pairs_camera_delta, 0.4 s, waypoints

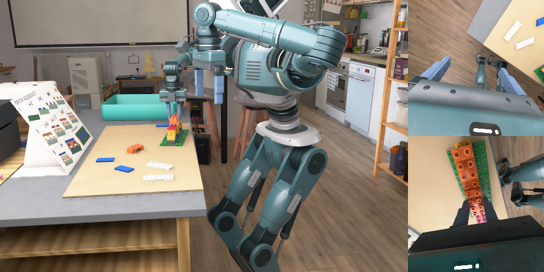R -129 -81 1611, 2 96 28, 100 0 -9, 31. L 12 -110 1008, 1 96 29, -42 -26 87, 110. Base. Camera 487, -2 -96 -29

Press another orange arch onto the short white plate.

R: position x=+0 y=+15 z=+5 rotation rx=+0.0 ry=-0.2 rz=+0.4 grip=-31 | L: position x=-1 y=+0 z=+0 | base forward=+0 left=+0 turn_left=+0.0
